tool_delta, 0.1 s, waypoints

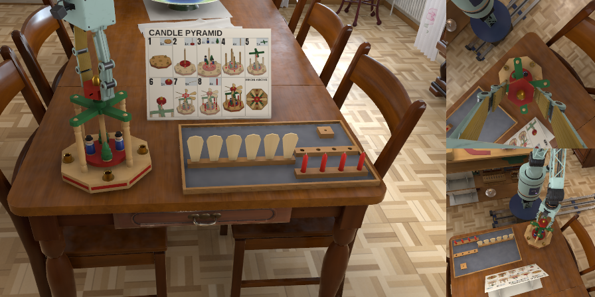R -299 525 1028, 1 100 0, -70 1 71, 82. Base. Camera 1544, 2 57 82, 100 -4 0

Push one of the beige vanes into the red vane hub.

R501500475500501500499 B500499500
